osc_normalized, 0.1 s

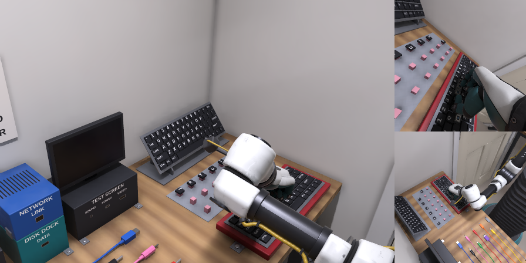R 411 -389 828, -1 -8 -100, -9 -99 8, 13, tips 17 28 107, 17 67 108, 7 44 74, -10 41 66, -22 39 59. Base. Camera 202 226 1360, 47 -73 -49, -82 -56 5

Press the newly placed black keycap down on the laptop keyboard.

[0.005, 0.003, -0.010, 0.000, 0.000, 0.000, 0.73, 0.000, 0.000, 0.000, 0.000, 0.000, 0.000, 0.000, 0.000, 0.000, 0.000, 0.000, 0.000, 0.000, 0.000, 0.000, 0.000, 0.000, 0.000]
